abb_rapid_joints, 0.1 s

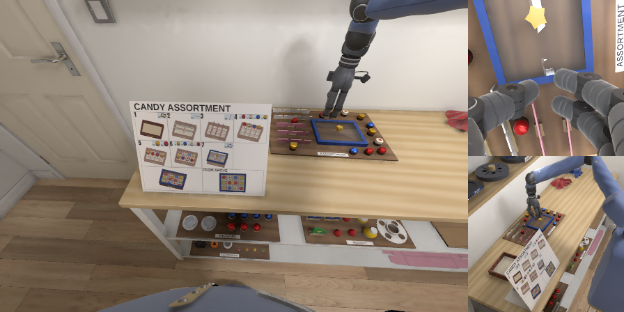R joints 125 35 -132 94 -70 30 -26, 808 -310 119, -7 1 -100, -98 19 7, 13, tips 0 -19 177, 15 17 178, -15 17 178. Torso joints 520. Base. Camera 135 3 554, 66 8 -74, 11 -99 0
MoveAbsJ [125.1,35.2,-132.0,94.4,-70.4,29.5,-26.2], vmax, fine, tool0;
g_MoveTo 13.4;
Set_thumb [0.0,-18.6,176.6];
Set_index [15.2,17.2,178.2];
Set_middle [-15.2,17.2,178.2];
Set_torso [519.8];
Set_base [0.0,0.0,0.0];

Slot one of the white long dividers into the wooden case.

MoveAbsJ [122.7,29.9,-130.9,90.1,-69.4,31.5,-28.4], vmax, fine, tool0;
g_MoveTo 13.5;
Set_thumb [0.0,-18.5,176.1];
Set_index [15.2,16.8,178.0];
Set_middle [-15.2,16.8,178.0];
Set_base [0.1,-0.2,0.0];
